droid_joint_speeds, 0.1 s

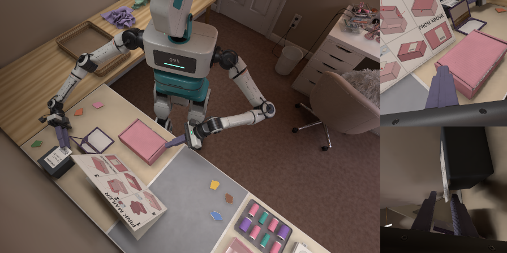R joints 26 57 -39 43 -9 64 -14, 575 -472 83, 78 61 -11, -22 10 -97, 30. L joints 41 52 -48 120 -101 50 -15, 465 58 175, 33 -75 -57, -91 -41 0, 0. Torso joints 381. Base. Camera 852 210 1132, -47 -7 -88, -24 97 6

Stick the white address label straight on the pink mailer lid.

[0.00, 0.00, 0.00, 0.00, 0.00, 0.00, 0.00, 1.00, 0.00, 0.00, 0.00, 0.00, 0.00, 0.00, 0.00, 1.00, 0.000, 0.000, 0.000, 0.00]
